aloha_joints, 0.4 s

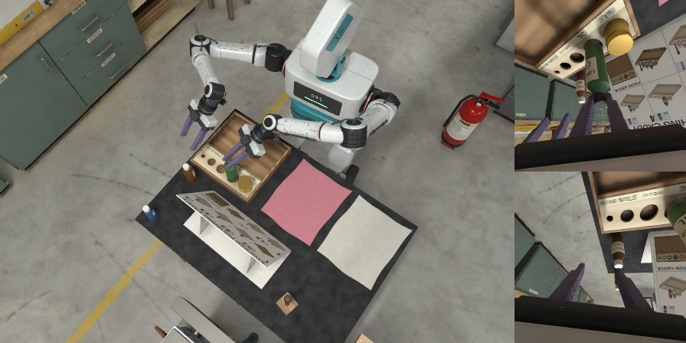R joints 100 70 -80 120 -114 94 -110, 511 -376 202, 56 -26 -79, 42 91 0, 68. L joints 123 -3 -110 95 -110 46 -99, 511 -189 194, 62 -45 -65, 59 81 0, 25. Torso joints 271. Base. Camera 1022 340 1698, -32 -25 -91, -52 85 -5
[2.155, -0.047, -1.926, 1.663, -1.922, 0.795, -1.733, 0.20, 1.753, 1.217, -1.395, 2.087, -1.985, 1.638, -1.917, 0.53, 0.271, 0.000, 0.000, 0.000]

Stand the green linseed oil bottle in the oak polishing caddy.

[2.133, -0.056, -1.942, 1.674, -1.973, 0.793, -1.689, 0.00, 1.753, 1.217, -1.395, 2.088, -1.985, 1.639, -1.917, 0.53, 0.271, 0.000, 0.000, 0.000]
